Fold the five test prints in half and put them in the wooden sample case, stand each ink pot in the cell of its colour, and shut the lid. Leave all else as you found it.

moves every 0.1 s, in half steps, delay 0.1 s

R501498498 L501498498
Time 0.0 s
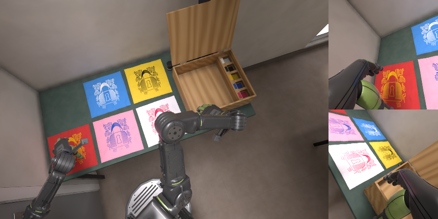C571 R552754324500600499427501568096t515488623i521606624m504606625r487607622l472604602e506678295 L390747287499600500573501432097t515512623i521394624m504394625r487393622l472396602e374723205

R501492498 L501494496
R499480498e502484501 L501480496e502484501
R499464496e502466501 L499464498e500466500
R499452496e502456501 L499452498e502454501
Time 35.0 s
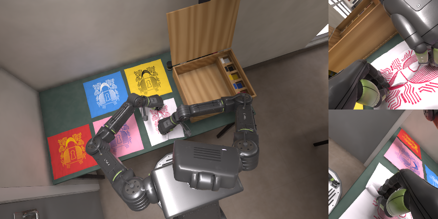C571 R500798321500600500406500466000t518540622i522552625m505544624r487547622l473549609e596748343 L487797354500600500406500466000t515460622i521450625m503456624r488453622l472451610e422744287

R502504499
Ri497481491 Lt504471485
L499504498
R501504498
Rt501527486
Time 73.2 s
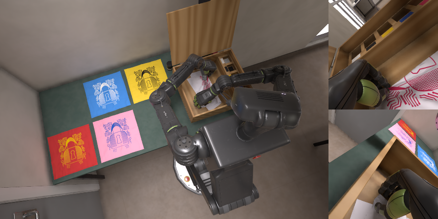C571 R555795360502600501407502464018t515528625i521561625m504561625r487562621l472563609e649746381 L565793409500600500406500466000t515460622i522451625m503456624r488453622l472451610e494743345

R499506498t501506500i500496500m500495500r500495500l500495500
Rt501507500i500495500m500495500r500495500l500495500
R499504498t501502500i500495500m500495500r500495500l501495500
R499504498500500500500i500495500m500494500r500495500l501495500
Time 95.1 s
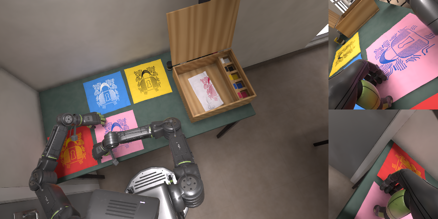C571 R415797287503600500405503468036t515521625i521572625m504573625r487574622l472576610e509747310 L399796328499600500405499468037t515479624i521427626m504427626r487427622l473425609e365742250

R502498499 L502498501
R502502499 L502500501
R502504499 L502504499
R502506499 L502506499
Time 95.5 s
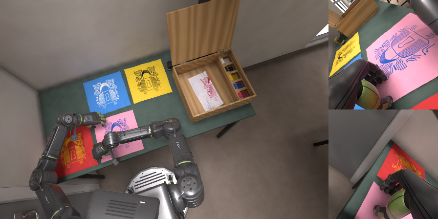C571 R414797287503600500405503468036t515521625i521572625m504573625r487574622l472576610e509747310 L399796328499600500405499468037t515479624i521427626m504427626r487427622l473425609e366742250

R502506499 L502508499
R502508499
L501508496m500499500
R504508499i501502501 Li500498500
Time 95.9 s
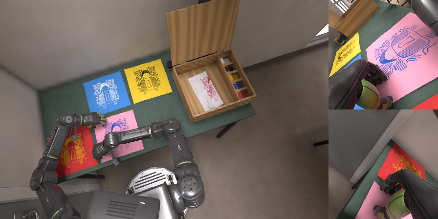C571 R414798287502600500405502468036t515521625i521572625m504572625r487574622l472576610e509747310 L400797328499600500405499468036t515479624i521429625m504428625r487427622l473425609e366742251

Rm500502501
hold
R504508499 L501508498m500498501
Ri500503501 Li500498501
Rt500500499
Rm499502500 Li500497501
Ri501504500
Rt500504500i500496500m500496500r500495500l500497500 Lt500495501i500503501m500504501r500505500l500505500
Ri500495500 Lt500495500i500504500
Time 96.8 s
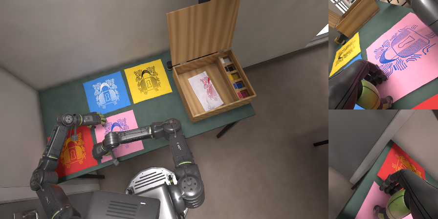C571 R414798287502600500405502468036t515521624i521571625m504573625r487574622l472576610e509747310 L400797328499600500405499468037t515479624i521428625m504428625r487427622l473425609e366742251

Ri500496500r500495500l500496500 Li500505500m500505500r500506500l500505500
Rt500503500i500495500m500495500r500495500l500496500 Lt500493499i500507499m500506499r500506500l500505500
Rt500503500i500494500m500495500r500495500l500496500 L499508496m500501500r500506500l500505500
Rm500495500r500495500l500495500 Lt500495500i500504500r500506500l500505500
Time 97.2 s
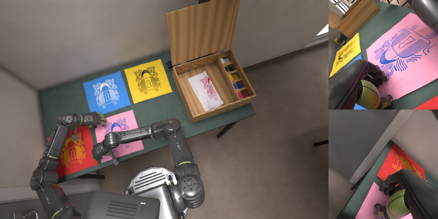C571 R414798287501600500405501468029t515525624i521570626m504568625r487568622l472571610e509747309 L400797329500600500405500468030t515476624i521431626m504431626r487433622l472431609e366742251

Rt500503500i500493499m500495500r500495500l500494500 Lt500496500i500501500r500506500l500505500
Rt500503500i500491499m500495500r500495500l500494500 L495508494t500496500m500499500r500506500l500505500
Rt500503500m500495500r500495500l500494499 Lt500496500r500506500l500504500
Rt500498500m500495500r500494500l500494500 Lt500496500r500506500l500505500
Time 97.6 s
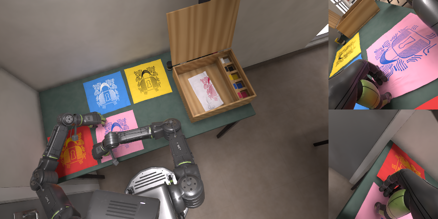C571 R414798287501600500405501468021t516529624i521568626m504561625r487560622l472564610e509747309 L400797328500600500405500468025t515470624i521430626m504431625r487442622l472438609e366742251

Ri500490499m500495500r500494500l500494500 Lt500496500r500506500l500505500
Ri500489499m500495500r500494500l501495500 Lt500496500r500506500l500505500
Rm500495500r500494500l501494500 Lt500496500r500506500l500505500
R510510501i500494498m500495500r500494500l500494500 Lt500496500r500505499l500505500
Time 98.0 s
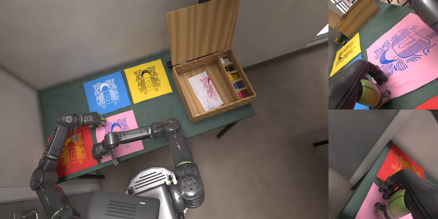C571 R413798287501600500405501468020t515527624i521567627m504556625r487554622l472558609e509747309 L400797328500600500405500468021t515466624i521430626m504431625r487448622l472443609e366742251

R510510501m500495500r500494500l500495500 Lt500495500l500505500
Rm500494500l500495500 Lt500495500l501505500
Rt500506499i500490498m500499499r500501499l500499500 Lt500495500
Rt501520495i499482495m500496497 Lt500494500
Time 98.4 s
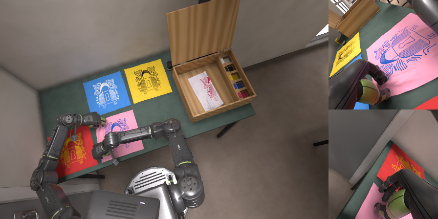C571 R414798287501600500405501468016t515526624i521567627m504549626r487547622l472551610e509747309 L400797328500600500405500468015t515460625i521430626m504431625r487453621l472450609e366742251

Rt503532489i499475492m501494496r500502500 Lt500494500
Rt503530487i499477491m501492496r500500501l500500499
Rm501493497r500498500l500498500 L499510496t500493497i500506498m500502499r500489501l499493501
Rt503519491i499485494m500493497 Lt502479491i499515496m500508498r500487500l500486500
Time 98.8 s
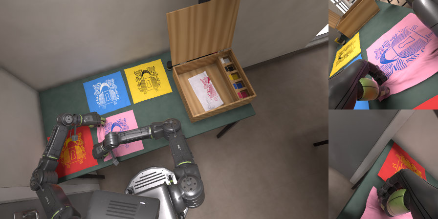C571 R414799287502600500405502468000t516545620i521553624m505546623r487549622l472551609e509747309 L400797328500600500405500468012t515457625i521430626m504431625r487453621l473451609e366742251

R504504499t499492505i500500502m499501502r500498500 L499508496t504468484i499522494m500511497
R505506497t499494505 Lt504471484i499522493m500510497
R505508497t499496504i500498501 Lt503475486i499521494
Rt499501502i500496500 L497508497
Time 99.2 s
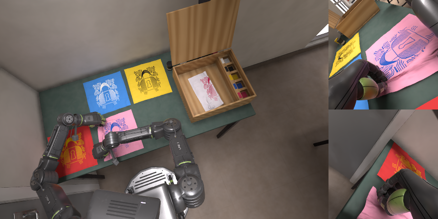C571 R414798287502600500405502468000t516541623i521552625m504545624r487547622l472549610e509747310 L400797329500600500405500468000t516445621i521432625m504438624r487440621l473438609e366742251

Rt499503501i500496500
Rt499504500i500495499 L497510497
Rt499505499
R502508499t501511496i499491497m501497499 L497508497
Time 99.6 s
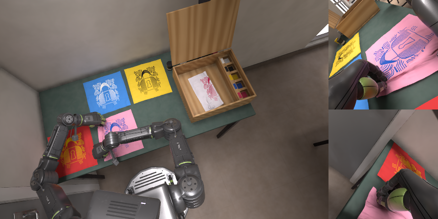C571 R414798287502600500405502468000t515542625i522551626m504546625r487547622l472549610e509747310 L400797328500600500405500468000t515445621i521432626m504438624r487440621l473437609e366742251

Rt502524489i498485494m501494497
R502508499500500500500t504535480i497479490m501491494
hold
R501506498t504532482i494482491
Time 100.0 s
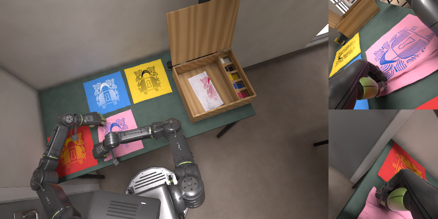C571 R415798287502600500405502468000t515547623i523548625m505545624r487547622l472549610e509747310 L400797328500600500405500468000t515445621i521432626m504438624r487440621l473437609e366742251

hold
hold
Ri496482491
R502506501
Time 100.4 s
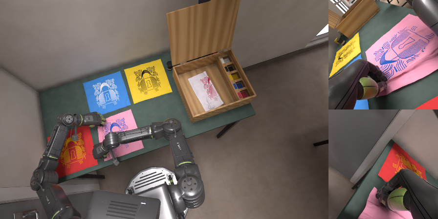C571 R415798287502600500405502468000t514548623i522548625m505546624r487547622l472549610e509747310 L400797328500600500405500468000t515444621i521432626m504438624r487440621l473437609e366742251

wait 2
R501502502 L497506497
R503498503 L497500497
R505490504 L497492497
R505480504 L499484498t504475486i499523493m501507498r500501500l500502500
R508472502 L505474497499502502500
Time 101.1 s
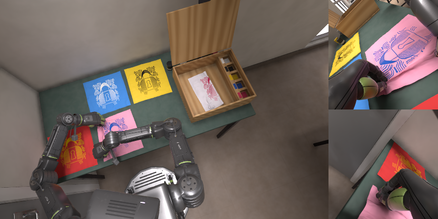C571 R415797288503600500405503468000t514548623i522549625m505546624r487547622l472549610e509746310 L400795328499600500405499468000t515444621i521433626m504438624r487440621l473438609e366742250

R510470503502500501500 L509470498t504475485
R514470502 L510470501499500502500t504474485i500523492r500501500l500501500
R513472504t501495502i499501500m499504501r500504500l500504500 L511470503
R513472504 L513472504
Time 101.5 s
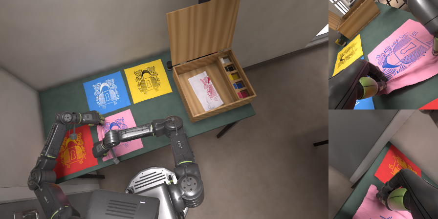C571 R417791288502600501405503468000t514548623i522549625m505546624r487547622l472549610e511744312 L401790329498600499405498469000t515444622i521433626m504438624r487441621l473439609e365740251

R516474503t500495501i499501500m498505501 L516474503t504475485m500507497
R518476503t500500499i499496499m499503501 L518476503
R515480505t499497499i500497499m499503501 L518478503
R512484502t500498499 L513482504
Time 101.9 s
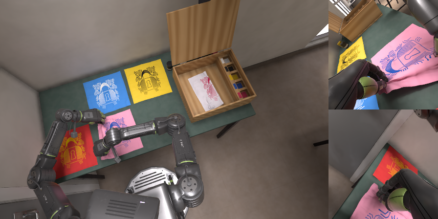C571 R420786289502600501405503468000t514547623i522553626m504548624r487551622l472553610e513742313 L404785330498600499405498469000t515443621i522433626m503438624r487441621l473440609e365738253

R510490501m499503502 L510488503
R506494500t500499500m499503502 L506492500
hold
Ri500501500
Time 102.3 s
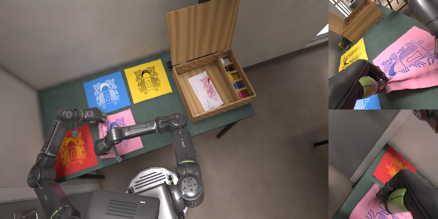C571 R421784290502600501405503468000t513545622i522550625m503549625r487551622l472553610e515741314 L405783330498600499405498468000t515442621i522434626m503438624r487441621l473440609e366737254

Rt500500499
Ri501503501m499502500 L501500498
R501500498t500493501i502508503m499506501r500506500l499506501 L501502498
R499502498t500481501i502521503m499518501r500514501l499514501 L499506498
R497504497t501474501i501521501m500521500r500525501l500521500 L497510497
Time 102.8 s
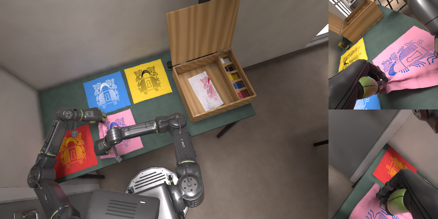C571 R421784290502600501405503468000t512543622i523551626m502552626r487552622l472554610e515741314 L405783330498600499405498469000t515442621i522434626m503438624r487441621l473440609e366737254

R495504496i499520499m501514499r500519500l501519499 L495514496
R494506494t501488500m502511499 L493518496502500499500
R492508493499500502500t501496501i498506499r500504499l501505499 L491522495
R492508493m501504500 L491522495
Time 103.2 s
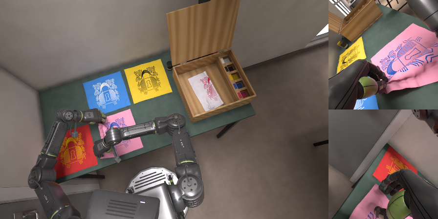C571 R419786289502600501405503468040t513518623i523575626m503572626r487574622l472576610e513742313 L404787330498600500405498469000t515442621i522434626m503438624r487441621l473440609e366739252

R492506493 L494522494
R494506494i499499500 L493520496501500498500
R495506496499500502500t501501500 L493516496
R497504497i499499499 L497512497
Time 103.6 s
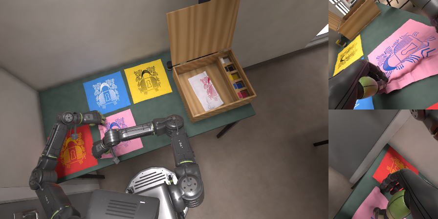C571 R417788288502600501405502468045t514517624i522577626m503576626r487576622l472578609e511743312 L401792329499600500405499469000t515442621i522434626m503438624r487441621l473440609e366741251

R499502496 L499506498
L501502498
R501498498m501499500
hold
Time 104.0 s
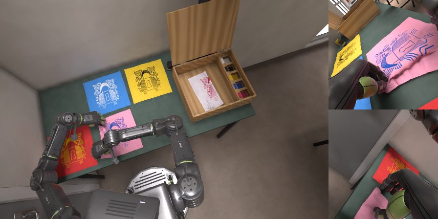C571 R416789288501600500405501468043t515517624i521575625m503576626r487576622l472578609e511744312 L401794329500600500405500469000t515442621i522434626m503438624r487441621l473440609e366742251

hold
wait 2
R504502501
R503506503
R503510505
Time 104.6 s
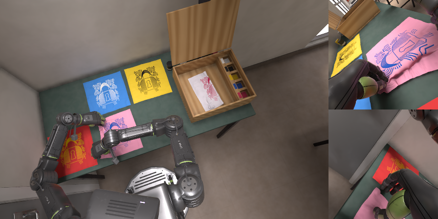C571 R416789288501600500405501468043t515517624i521576625m504575626r487576622l472578609e511744312 L400794329500600500405500469000t515442621i522434626m503438624r487441621l473440609e366742251

R503514505
R502518507
R502520509
R503518509499502502500
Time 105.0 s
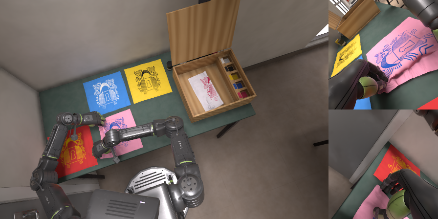C571 R416793289501600500405501468043t515517624i521576625m504575626r487576622l472578609e511745311 L400794329500600500405500469000t515442621i522434626m503438624r487441621l473440609e366742251

R504516507
R503512505
R501506502
R502502501
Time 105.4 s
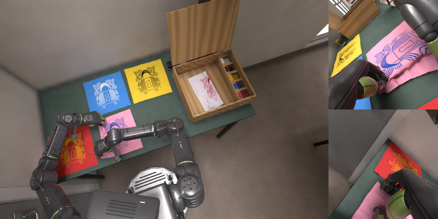C571 R416797291501600500405501469043t515517624i521576625m504575626r487576622l472578609e512747311 L401794329500600500405500469000t515442621i522434626m503438624r487441621l473440609e366742251

hold
hold
hold
R502500499
R502502501
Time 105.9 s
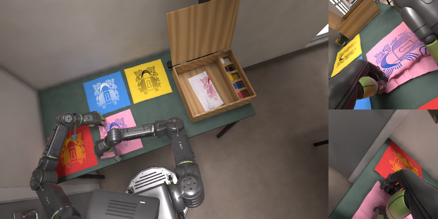C571 R416797291501600500405501469043t515517624i521576625m504575626r487576622l472578609e512747310 L400794329500600500405500469000t515442621i522434626m503438624r487441621l473440609e366742251

R502504501
R501506498
R501506496
R503506497m499501500
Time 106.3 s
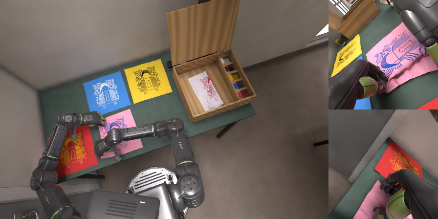C571 R416798291500600500405500469043t515517624i521575625m504574625r487576622l472578609e512748310 L401794329500600500405500469000t515442621i522434626m503438624r487441621l473440609e366742251

Rt500502500
Rt501502501m499502500
R502508499m500502500
R502506499i501501501
hold
Rt501502500m500499500
hold
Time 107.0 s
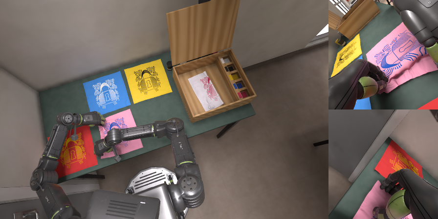C571 R416798292501600500405501469043t515517625i521575626m504575625r487576622l472578609e512748310 L401794329500600500405500469000t515442621i522434626m503438624r487441621l473440609e366742251

hold
Rt500507500i500494500m500495500r500494500l500495500
hold
R503506497i500493499m500495500r500494500l500495500
Rt500502499i500497499m500495500r500494500l500495500
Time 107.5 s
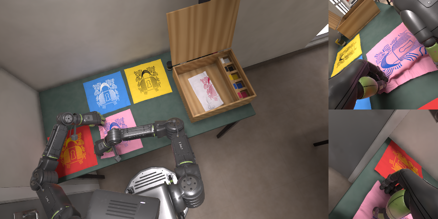C571 R416798292501600500405501469039t515518625i521572626m504571625r487570622l472573609e512748310 L401794329500600500405500469000t515442621i522434626m503438624r487441621l473440609e366742251

Rm500495500r500494500l500495500
R503504497m500495500r500494500l500495500
Rm500495500r500494500l500495500
R502504499m500495500r500494500l500495500
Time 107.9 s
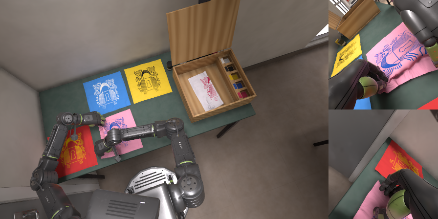C571 R416798291501600500405501469035t515518624i521570625m504566625r487563622l472567609e512748310 L401794329500600500405500469000t515442621i522434626m503438624r487441621l473440609e366742251

R502506499m500495500r500494500l500495500
Rm500495500r500494500l500495500
Rt501509499i500498500m500498499r500503500l500501500
Rt502523496i500490498m501495498r500504500l500502500
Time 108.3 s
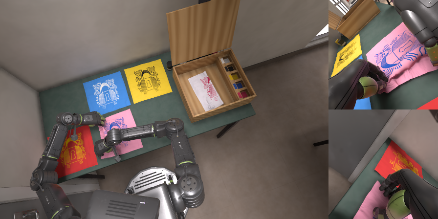C571 R416798291500600500405500469035t515517624i521571625m504563626r487557622l472561609e512748310 L400794329500600500405500469000t515442621i522434626m503438624r487441621l473440609e366742251

R506506500t503535490i499484496m501491496l500502500
Rt504538488i499483495m501491497r501500500l500499500
Rt503526489i499487496m500491497r500496500l500496500
Rt501511496i500490498m500493499r500494500l500494500
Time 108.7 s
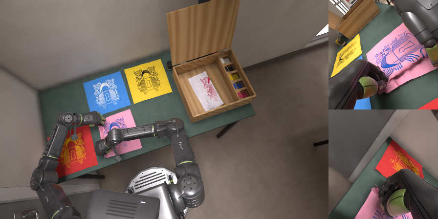C571 R416799291501600500405501469000t517549616i520557622m505553622r488560622l472562609e512748310 L401794329500600500405500469000t515442621i522434626m503438624r487441621l473440609e366742251

R502502499i500489497m500494499
R502504499t502510496i500488496m500495499r500495499l501495500
Rt502512495i499487496m500494499r500495499l501495500
R505506497t502513494i499486495m500494498
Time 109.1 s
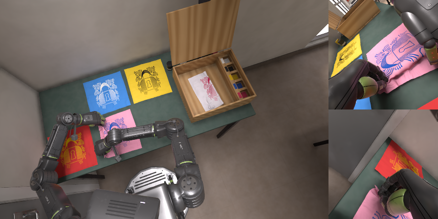C571 R416799292500600500405500469000t517550617i521556623m504550622r487555622l472557609e512748310 L401794329500600500405500469000t515442621i522434626m503438624r487441621l473440609e366742251

Rm500494499r500497500l500497500
Rt502515493i499485494m501494498r500497500l500497500
Rm501494498l500497500
Ri499484494r500497500l500497500
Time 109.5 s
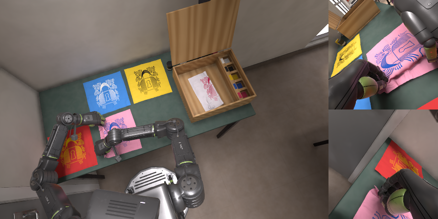C571 R416799291500600500405500469000t516550618i520556624m505546623r487550621l473552609e512748310 L401794329500600500405500469000t515442621i522434626m503438624r487441621l473440609e366742251

R504506499t503516492m500494497
Ri500483493
R502506501r500499500l500499500
Rt503517491i501482493m501494498
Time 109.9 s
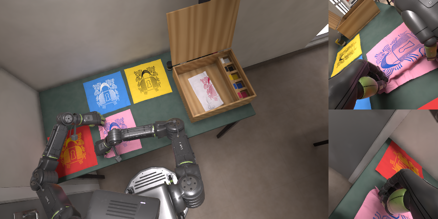C571 R416798291500600500405500469000t515550619i518556624m504545623r487548621l472550609e512748310 L401794329500600500405500469000t515442621i522434626m503438624r487441621l473440609e366742251

R501504502t500491506i503498501m500501503
Rt500492506i503497501
Ri501495500
Rt499498502i500494499
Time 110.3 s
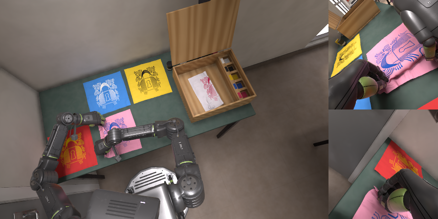C571 R416798292500600500405500469000t516545623i521554626m504545625r487547621l472549609e512748310 L401794329500600500405500469000t515442621i522434626m503438624r487441621l473440609e366742251

Rt499502501i500493499
Ri500493498
hold
Rt501512495i499489496m501497498
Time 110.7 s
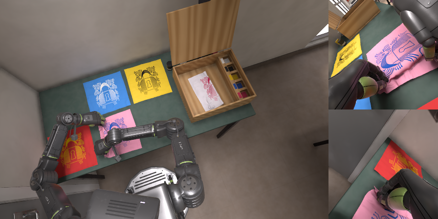C571 R416798292500600500405500469000t516545625i522553626m504546625r487547621l472549609e512748310 L401794329500600500405500469000t515442621i522434626m503438624r487441621l473440609e366742251

Rt502524488i498483493m501494496
R506506495t504535481i497476489m501491494 L502496499
R508502494 L502494499
R511496493499498498500t504531483 L504492499
R512488495m500492495 L506490500
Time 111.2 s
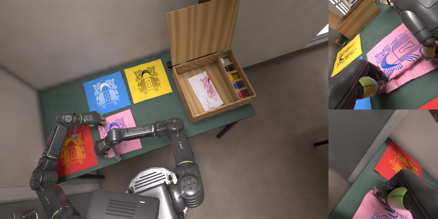C571 R417798291501600500405501469000t516549623i522554627m505545625r487547621l472549609e513748310 L401794329500600500405500469000t515442621i522434626m503438624r487441621l473440609e366742251

L504490499
hold
hold
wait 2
R502498499
